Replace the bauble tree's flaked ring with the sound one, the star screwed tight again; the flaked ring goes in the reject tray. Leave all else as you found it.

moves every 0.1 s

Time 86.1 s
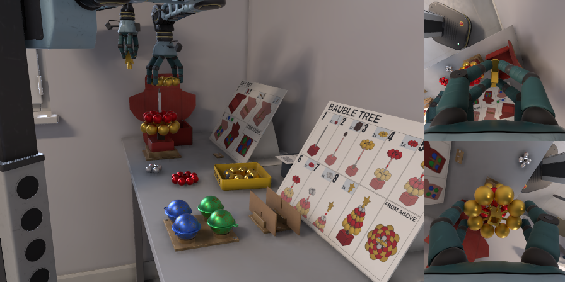C515 R458531587500600499426499432096t519444632i519557632m481557632r481444632e497464522 L418511632500600500513500599005t519512630i519491630m481489630r481510630e347470608

R481501521501503500500
R490500510
R496500504
hold
R499500500
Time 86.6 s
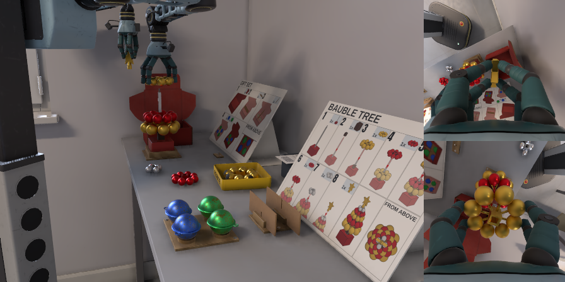C515 R453531593500600499425499434096t519444632i519557632m481557632r481444632e492465527 L418510632500600500513500599005t519512630i519491630m481489630r481510630e347470608

hold
hold
hold
hold
R500503498i500480502m500476502r500520502
R499508499
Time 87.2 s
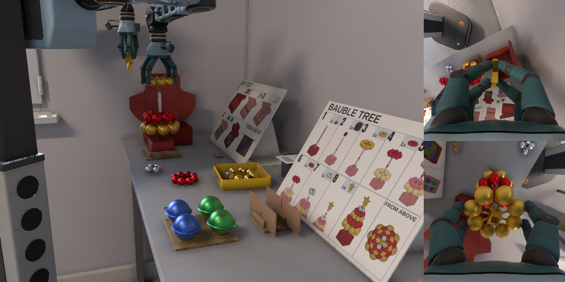C515 R453532593500600500425500434096t519444632i519557632m481557632r481443632e492465528 L418510632500600500513500599005t519512630i519491630m481489630r481510630e347470608

R499512499
R499514499
R500514498
R500515498
R500517498
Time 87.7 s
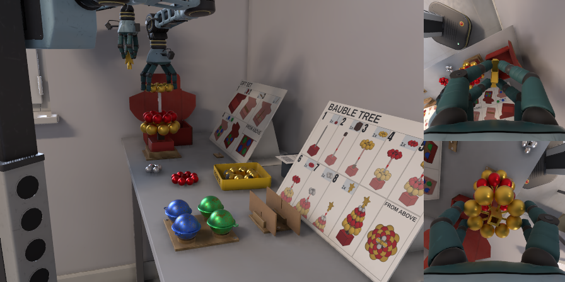C515 R453538593500600500425500434096t519444632i519557632m481557632r481443632e491468528 L418510632500600500513500599005t519512630i519491630m481489630r481510630e347470608

R500521499
R500527499
R499532499 Lr500461469
R499534499
R499531499
